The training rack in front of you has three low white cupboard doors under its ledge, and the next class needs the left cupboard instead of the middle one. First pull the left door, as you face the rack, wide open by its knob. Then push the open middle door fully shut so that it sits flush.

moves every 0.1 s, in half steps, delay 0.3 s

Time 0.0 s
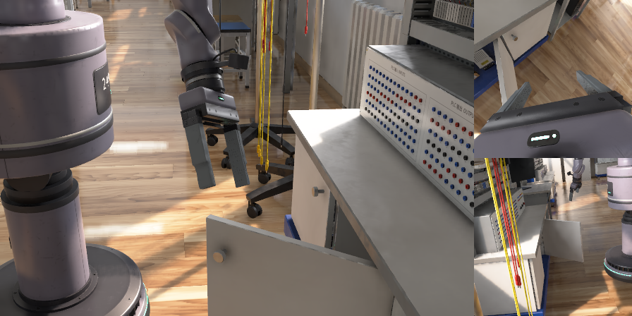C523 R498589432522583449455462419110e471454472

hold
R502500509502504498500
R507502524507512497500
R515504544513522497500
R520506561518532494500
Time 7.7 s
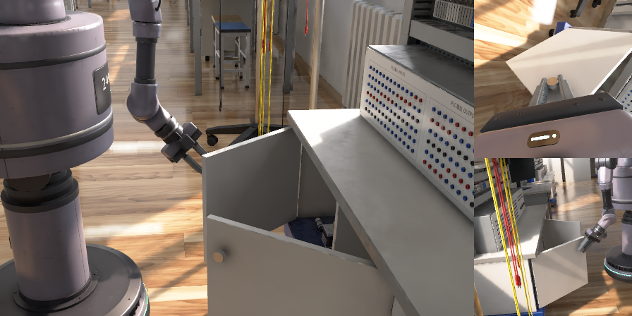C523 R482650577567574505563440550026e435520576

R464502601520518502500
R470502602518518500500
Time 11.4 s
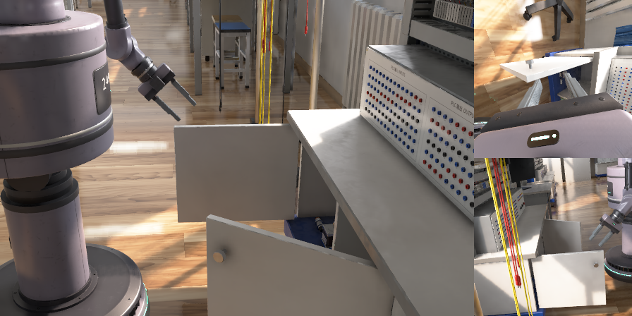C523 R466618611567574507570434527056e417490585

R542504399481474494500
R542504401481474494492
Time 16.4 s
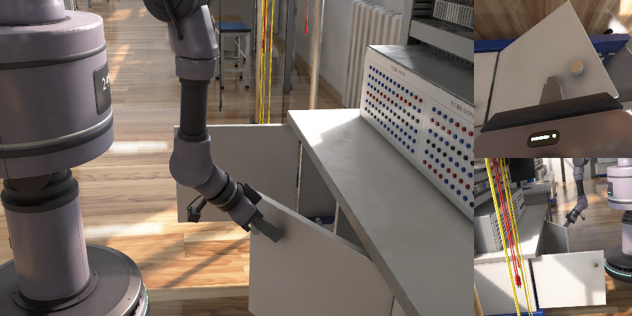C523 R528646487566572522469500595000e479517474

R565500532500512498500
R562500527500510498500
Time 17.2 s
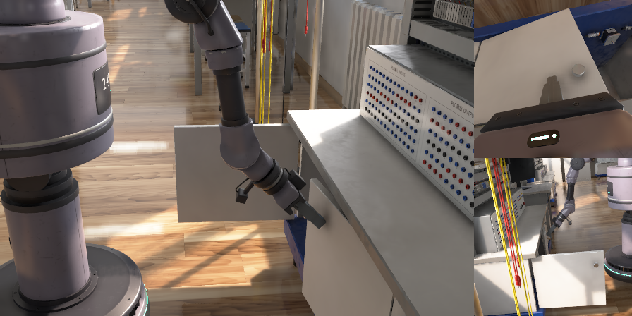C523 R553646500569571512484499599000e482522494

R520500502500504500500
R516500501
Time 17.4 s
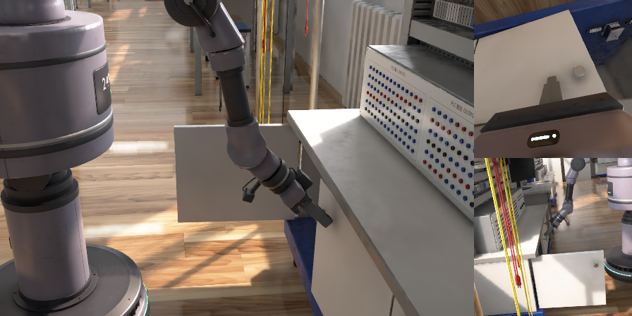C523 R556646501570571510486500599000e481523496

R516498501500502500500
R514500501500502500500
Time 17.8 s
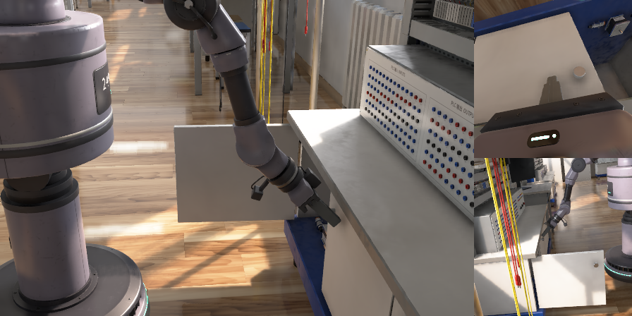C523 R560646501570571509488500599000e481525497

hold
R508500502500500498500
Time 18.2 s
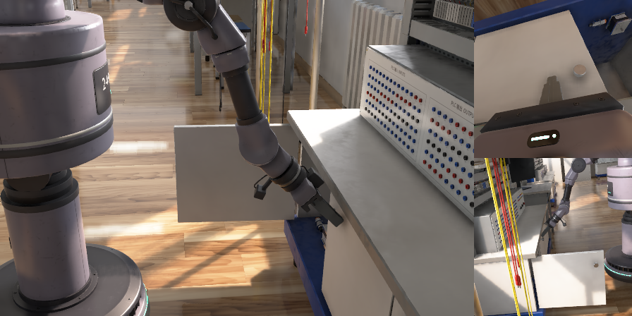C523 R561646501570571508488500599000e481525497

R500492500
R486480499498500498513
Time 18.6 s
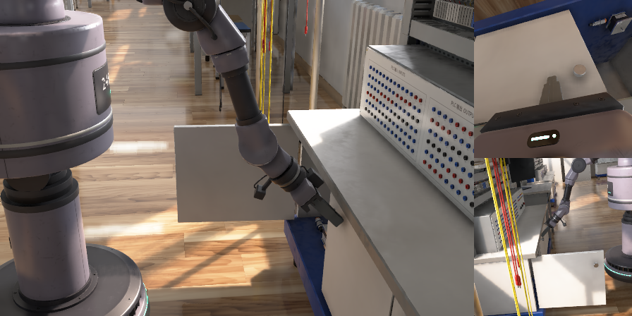C523 R561646501570571508489500599000e481524497

R436442493500500500540
R430436493500500500540
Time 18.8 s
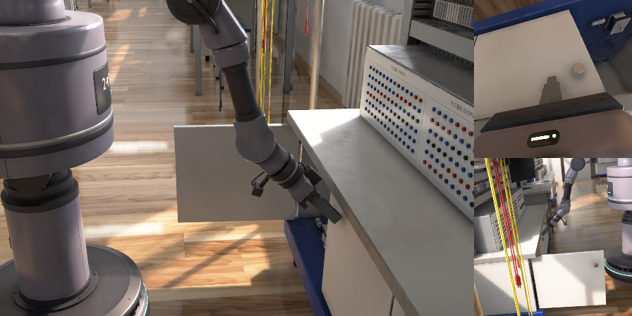C523 R557642501571570508489500599001e483519497

R434440494502500500540
R444450494502500500540
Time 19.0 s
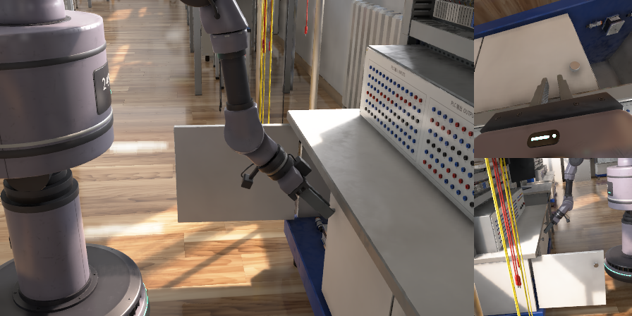C523 R550635500571571507489500599041e485509496

R459464493500500500529
R472476496
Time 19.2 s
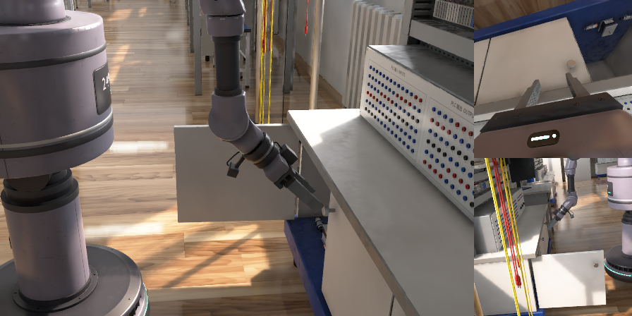C523 R543629499570571508489500599081e486501495

R484486499
hold
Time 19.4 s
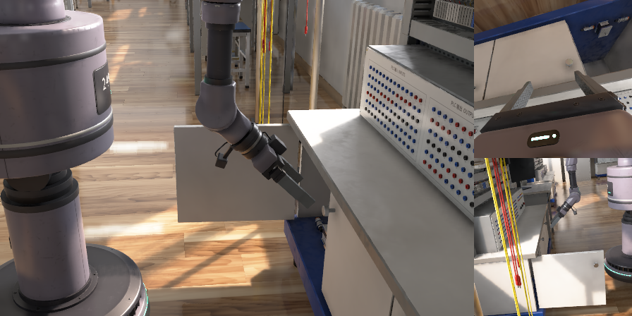C523 R538624499570571508489500599110e486496494

hold
hold
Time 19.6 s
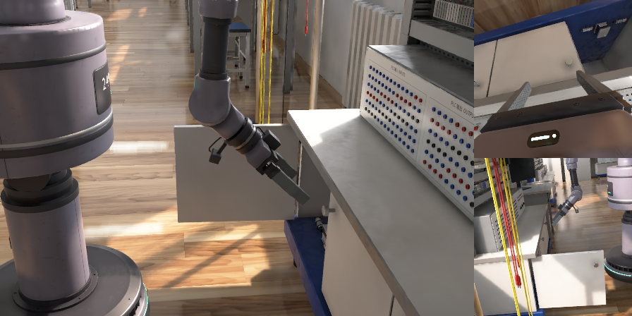C523 R536623498570571508489500599110e486495493

hold
hold
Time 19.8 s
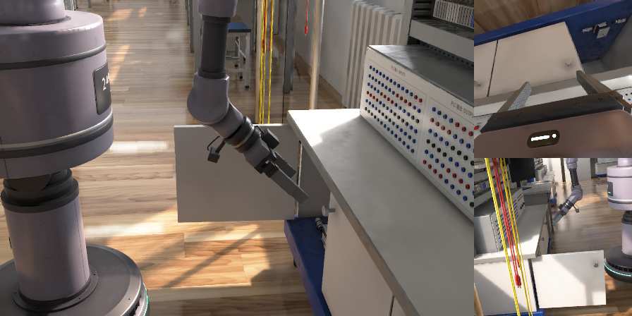C523 R536622498570571508489500599110e486495493

hold
hold
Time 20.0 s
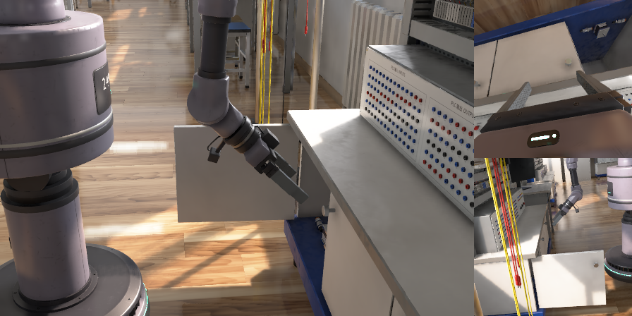C523 R536622498570571508489500599110e486495493

hold
hold
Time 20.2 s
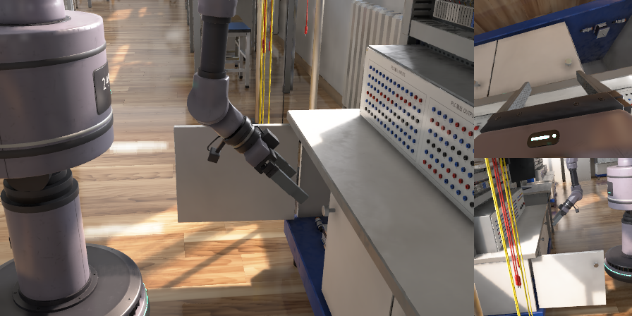C523 R536622498570571508489500599110e486495493

hold
hold
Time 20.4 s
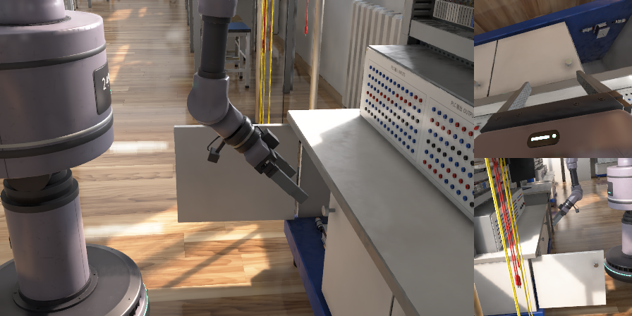C523 R536622498570571508489500599110e486495493

done
